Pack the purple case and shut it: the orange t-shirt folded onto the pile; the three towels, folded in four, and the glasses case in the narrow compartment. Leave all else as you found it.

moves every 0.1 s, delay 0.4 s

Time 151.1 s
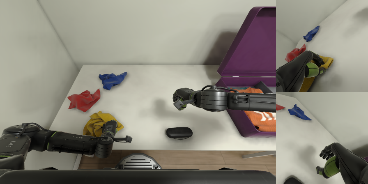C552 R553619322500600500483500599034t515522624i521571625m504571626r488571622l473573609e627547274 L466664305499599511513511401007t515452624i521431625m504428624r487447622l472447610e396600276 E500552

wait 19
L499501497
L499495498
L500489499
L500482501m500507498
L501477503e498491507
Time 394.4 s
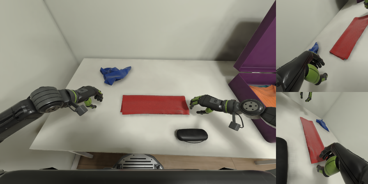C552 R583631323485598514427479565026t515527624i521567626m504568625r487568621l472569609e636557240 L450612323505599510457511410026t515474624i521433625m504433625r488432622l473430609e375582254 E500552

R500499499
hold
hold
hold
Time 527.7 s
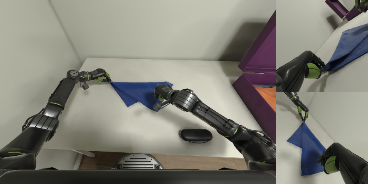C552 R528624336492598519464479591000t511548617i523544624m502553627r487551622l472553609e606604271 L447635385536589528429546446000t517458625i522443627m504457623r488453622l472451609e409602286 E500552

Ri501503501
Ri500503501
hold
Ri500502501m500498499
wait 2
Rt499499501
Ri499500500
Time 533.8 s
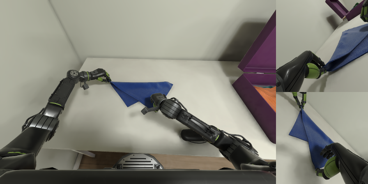C552 R525639332498599510483490598046t515517624i521577625m503578626r488578622l473580609e596613268 L447635385536589528429546446000t517458625i522443627m504457623r488453622l472451609e409602287 E500552

R500509499
R501508500
R501506500
R501506499
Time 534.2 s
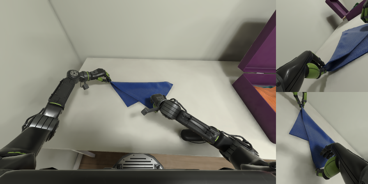C552 R525641332498600510483490598046t515517624i521577625m503578626r488578622l473580609e596614268 L447635385536589528429546446000t517458625i522443627m504457623r488453622l472451609e409602287 E500552

hold
hold
Rt501500501
hold
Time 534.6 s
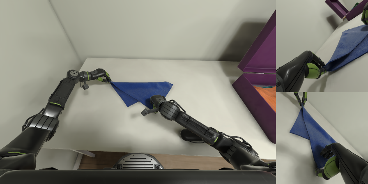C552 R525643332498599510483490598046t515516624i521577625m503578626r488578622l473580609e596614267 L447635385536589528429546446000t517458625i522443627m504457623r488453622l472451609e409602287 E500552

Rt501504501i500495500m501494500r500495500l500495500
hold
Rt501505500i500495500m500494500r500495500l500495500
Ri500495500m500494500r500495500l500495500
Rt501505500i500495500m500494500r500495500l500495500
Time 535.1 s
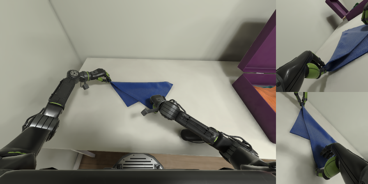C552 R525644332498600509483490598046t514516624i521577625m503578626r488578622l473580609e596614267 L447635385536589528429546446000t517458625i522443627m504457623r488453622l472451609e409602287 E500552

Rt501505500i500495500m500494500r500495500l500495500
Rt501506500i500495500m500494500r500495500l500495500
Ri500495500m500494500r500495500l500495500
Rt501507500i500495500m500494500r500494500l500495500
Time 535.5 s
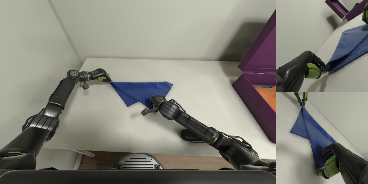C552 R525643332498600509483491598038t514517625i521571625m504570626r488572622l473573609e596614268 L447635385536589528429546446000t517458625i522443627m504457623r488453622l472451609e409602287 E500552

Rt501508500i500494500m500494500r500494500l500495500
Ri500494500m500494500r500494500l500495500
Rt501509499i500494499m500494499r500494500l500495500
Rt501511499i500494499m500493499r500494500l500495500
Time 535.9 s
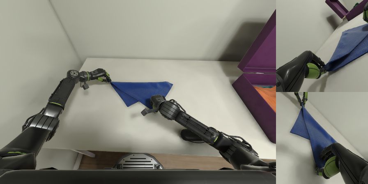C552 R525643332498600509483491598031t514518625i521565626m504563626r488566622l472568609e596614268 L447635385536589528429546446000t517458625i522443627m504457623r488453622l472451609e409602287 E500552

Ri500495500m500494499r500494500l500495500
Rm500495500r500494500l500495500
Rt501509500i500496500m500495500r500494500l500495500
Rt501510500i500495500r500495499l501495500
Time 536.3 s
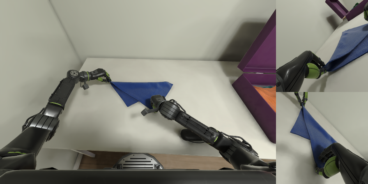C552 R525643332498600509483491598022t514519625i521557625m504555626r488558622l472560609e596614268 L447634385536589528429546446000t517458625i522443627m504457623r488453622l472451609e409602287 E500552

Rt501511499i500495499l501495500
Rt501513499i500496499
Rt501512499
Rt501510500
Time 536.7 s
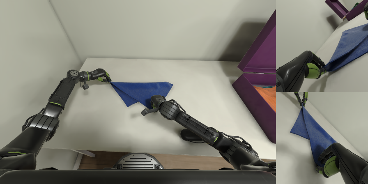C552 R525644332498600509483491598013t514523625i521553626m504550626r488551622l472555609e596614267 L447635385536589528429546446000t517458625i522443627m504457623r488453622l472451609e409602287 E500552

Rt501511499
Rt501512499
Rt501514498
Rt500514498i499500500
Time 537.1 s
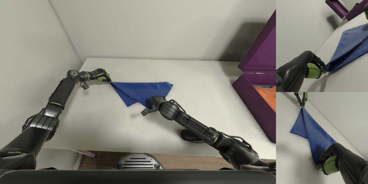C552 R525644332498600510483490598002t514531625i521548625m504547626r488547621l473549609e596614267 L447635385536589528429546446000t517458625i522443627m504457623r488453622l472451609e409602287 E500552

Rt502521494i499494498m500496498
Rt504534485i498485493m501492495
Rt506547476i497476488m501489493
Rt506547476
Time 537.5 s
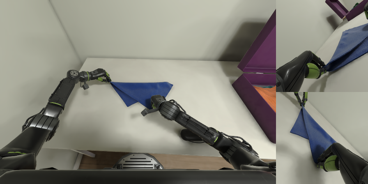C552 R525643332498600510483490598000t515534627i522549625m504547626r488547621l473549609e596614267 L447634385536589528429546446000t517458625i522443627m504457623r488453622l472451609e409602287 E500552

Rt507540478
hold
hold
hold
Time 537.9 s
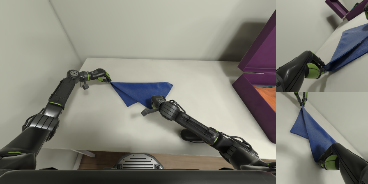C552 R525644332498599510483490598000t514544625i519548625m505547625r488547621l473549609e596614267 L447635385536589528429546446000t517458625i522443627m504457623r488453622l472451609e409602287 E500552

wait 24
R500501499500500500500
R500497499500499500500
R500492500501498500500
R501486500501498500500
R501482500501497501500
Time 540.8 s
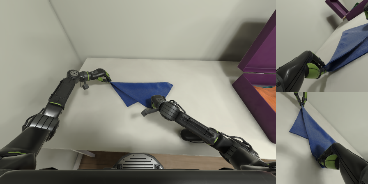C552 R526644332498599511483489598000t514548624i522549625m505548625r488547621l473549609e596614267 L447635385536589528429546446000t517458625i522443627m504457623r488453622l472451609e409602287 E500552

R501481500502496501500
R501483501502496500500
R501485502502496500500e507492506
R501488502502496501500t501495501i499502500m499503500r500504500l500504500
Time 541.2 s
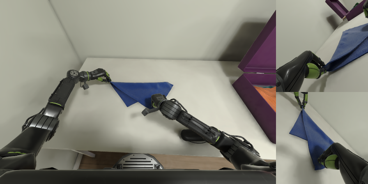C552 R525640332498599511481488597000t514548624i522549625m505548625r488547621l473549609e597613267 L447635385536589528429546446000t517458625i522443627m504457623r488453622l472451609e409602286 E500552

R502491501
R501495500501499500500
Rt502511495i499491496m500498498
R500499499t503513494i499490496m500498498
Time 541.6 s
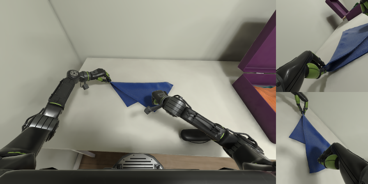C552 R526633333496599514475485596000t514548624i522549625m505548625r488547621l473549609e599611270 L447635385536589528429546446000t517458625i522443627m504457623r488453622l472451609e409602286 E500552

Rt502508496i499493497m499499499
Rt501501499i499496499m499501500
Rt501498500i500497500m499501501
hold
Ri500498499m500501501
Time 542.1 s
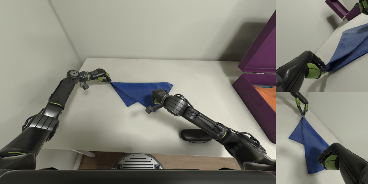C552 R526632334496599515473484595000t514548623i522552626m504549625r488551621l473553609e600610270 L447635385536589528429546446000t517458625i522443627m504457623r488453622l472451609e409602286 E500552

Rt501500499
hold
hold
hold
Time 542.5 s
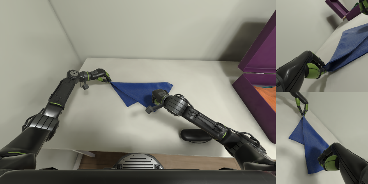C552 R526632334496599515474484595000t514546623i522552626m503549625r488551621l473553609e600610270 L447635385536589528429546446000t517458625i522443627m504457623r488453622l472451609e409602286 E500552

hold
hold
Ri500499500
hold
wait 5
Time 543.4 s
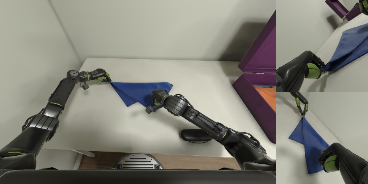C552 R526632334496599515474484595000t514545622i523552626m504550625r488551621l473553609e600610270 L447635385536589528429546446000t517458625i522443627m504457623r488453622l472451609e409602286 E500552

hold
hold
hold
hold
hold
hold
hold
hold
hold
hold
hold
Rm501500500
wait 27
Rm499500500
hold
hold
hold
Rm501500500
hold
hold
R500500500499501500500t500498500i500501500m500501500r500502501l499502500 L502499497
R499502501498502500500t500488502i501510502m500509501r499510501l498510501 L504499495
R498504502497504500500t500475502i501521502m500520501r500517501l498519501 L506499494
R498506502496505499500t500473501i500523500m500524501r500521500l500520500 L507498493
R498507501496505499500i499518499m500515499r501513499 L508498493
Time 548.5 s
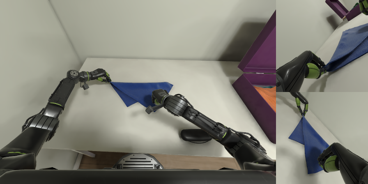C552 R526632334496599515474484595000t514544622i523552626m504550625r488551621l473553609e600610270 L447635385536589528429546446000t517458625i522443627m504457623r488453622l472451609e409602286 E500552

R498508501496505499500i498508498m500509499r500510499l501509499 L507499494
R499509500497505499500t500498500l501505499 L507499494
R499508500497504499500r500504500 L505499495
R500507499498503500500 L504499496
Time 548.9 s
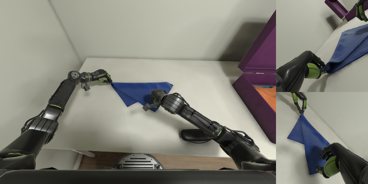C552 R525634335498599510479489597038t514520624i523574627m504572626r487571622l471573610e597611272 L450635383536589528429546446000t517458625i522443627m504457623r488453622l472451609e408603284 E500552

R500504499498502500500 L503499497
R501502499t501501501i499499500
hold
Rt500501500
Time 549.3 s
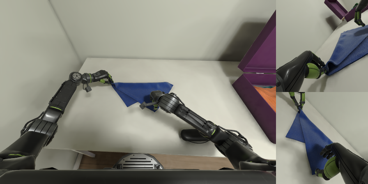C552 R525638335499600505485495599047t514515624i522578626m504577625r488577621l472579609e593613273 L452635381536589528429546446000t517458625i522443627m504457623r488453622l472451609e408604283 E500552

R500499499
hold
hold
hold
hold
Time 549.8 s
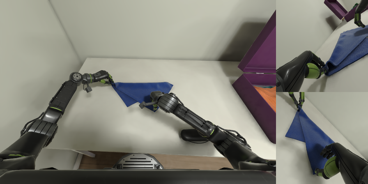C552 R525639335500600504487496599046t515516624i521577626m504577625r488578621l472580609e593613273 L453635380536589528429546446000t517458625i522443627m504457623r488453622l472451609e408605282 E500552

hold
L501498499
hold
hold
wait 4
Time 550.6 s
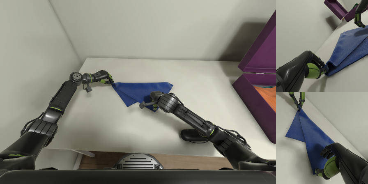C552 R525639335500600504487496599046t515516624i521577626m504577625r488578621l472580609e593613273 L453635380536589528429546446000t517458625i522443627m504457623r488453622l472451609e408604282 E500552

hold
R501501499
R501504499
R500506499
R500508500
R500508500
R501508499
R501506499
R501505499
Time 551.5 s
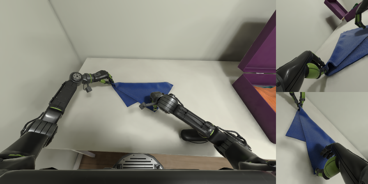C552 R525641335500600504487496599046t515516624i521577626m504577625r488578621l472580609e593614272 L453635380536589528429546446000t517458625i522443627m504457623r488453622l472451609e408604282 E500552

L501499500
Rt501500501
hold
hold
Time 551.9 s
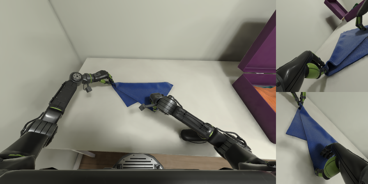C552 R525644335499600504487496599046t515516624i521577626m504577625r488578621l472580609e593614271 L453635380536589528429546446000t517458625i522443627m504457623r488453622l472451609e408605282 E500552

Ri501500499
hold
Rt502501500
hold
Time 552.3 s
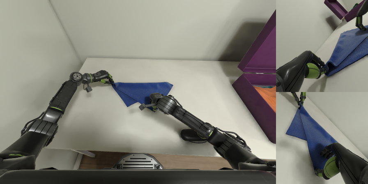C552 R524644335499600504487496599046t514516624i521577626m504577625r488578621l472580609e592614271 L453635381536589528429546446000t517458625i522443627m504457623r488453622l472451609e408604283 E500552

hold
Ri499500501
Rt501505500i499496501m500495500r500495500l500494500
R501505498501500500500
Ri500494500m500495500r500495500l500494500
R501505499502500500500t501505500i500494500m500495500r500495500l500494500
Ri500493500m500495500r500495500l500494500
Rt501500500i500493500m500495500r500495500l500495500
R502505499i500493500m500494500r500495500l500495500
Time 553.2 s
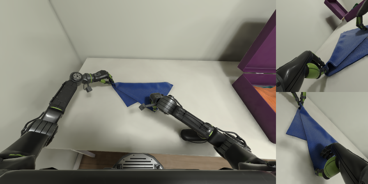C552 R524644335499600504487496599042t514517624i521574626m504573625r488574621l472574609e593614272 L453635381536589528429546446000t517458625i522443627m504457623r488453622l472451609e408604283 E500552

R502505499502500500500i500493500m500494500r500495500l500495500
Rt501501500i500493499m500494499r500495500l501495500
Ri500492499m500494499r500495500l501495500
Ri500493499m500495500r500495500l500496500
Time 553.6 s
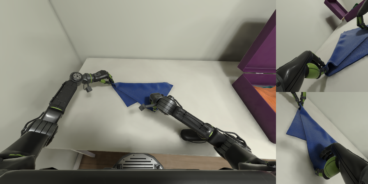C552 R524644335499600505486495599035t514516624i521566626m504567626r488568621l472568609e593614271 L453635381536589528429546446000t517458625i522443627m504457623r488453622l472451609e408604283 E500552

Ri500495500m500496500r500495500l500496500
Ri500495500m500495500r500495500l500496500
Ri500495500m500495500r500495500l500496500
Ri500494499m500495500r500495500l500496500
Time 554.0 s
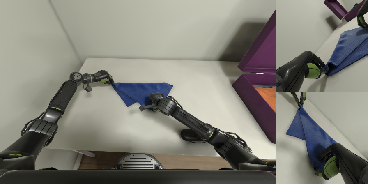C552 R524644335499600506486494599028t514516624i521558625m504560625r488561622l473561609e593614271 L453635381536589528429546446000t517458625i522443627m504457623r488453622l472451609e408604283 E500552

Ri500494499m500495500r500495500l500496500
Ri500495499m500495500r500495500l500495500
Rm500495500r500495500l500495500
Rt502516498i500495498m500497498r500496500
